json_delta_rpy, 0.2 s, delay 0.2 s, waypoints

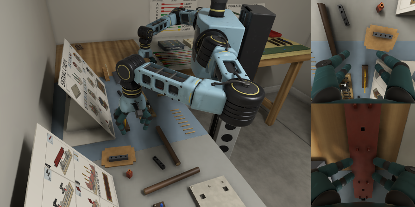R 385 -225 10, 0 0 -100, -90 -44 0, 37, tips 19 -27 112, 19 27 112, -19 27 112, -19 -27 112. L 319 406 99, -1 0 -100, 90 45 -1, 59, tips 19 37 131, 19 -38 131, -19 -38 131, -19 37 131. Base. Camera 192 947 588, 8 -81 -58, -99 -13 4

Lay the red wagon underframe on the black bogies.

{"right": {"position": {"x": -17.1, "y": 79.1, "z": 57.5}, "rotation": {"roll": -0.4, "pitch": -0.4, "yaw": -0.6}, "grip": 0.20, "thumb": {"thumb_x": 0.0, "thumb_y": 12.0, "thumb_z": -6.1}, "index": {"index_x": 0.0, "index_y": -19.0, "index_z": -9.9}, "middle": {"middle_x": 0.0, "middle_y": -19.0, "middle_z": -9.9}, "ring": {"ring_x": 0.0, "ring_y": 18.0, "ring_z": -10.0}}, "left": {"position": {"x": -1.0, "y": 0.6, "z": -0.4}, "rotation": {"roll": 0.0, "pitch": -0.1, "yaw": 0.0}, "grip": 0.52, "thumb": {"thumb_x": 0.0, "thumb_y": -0.1, "thumb_z": 0.0}, "index": {"index_x": 0.0, "index_y": -0.8, "index_z": 0.0}, "middle": {"middle_x": 0.0, "middle_y": -0.6, "middle_z": 0.0}, "ring": {"ring_x": 0.0, "ring_y": 0.4, "ring_z": 0.1}}, "base": {"forward": 0.0, "left": -0.1, "turn_left": 0.0}}
